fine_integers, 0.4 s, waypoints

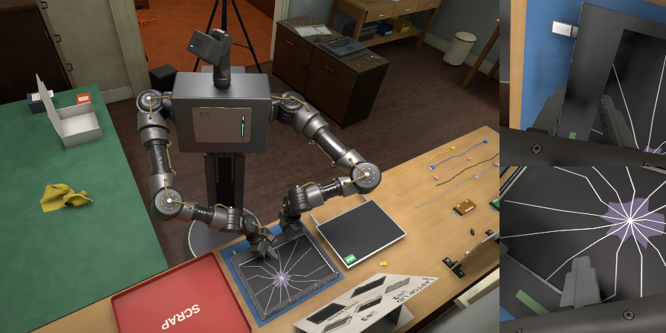R 449 210 27, 25 60 -76, 93 -38 0, 0. L 356 272 47, 0 0 -100, 90 44 1, 41. Base. Camera 1054 32 1210, -68 6 -73, 4 100 4
44888,20956,2722,-21831,-14708,-8133,0,35617,27246,4669,16600,26647,83,4126,0,0,0

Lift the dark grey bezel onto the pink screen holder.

44910,20818,5626,-21995,-14658,-7965,4000,34921,29053,5061,16599,26633,47,3158,7,1,-2
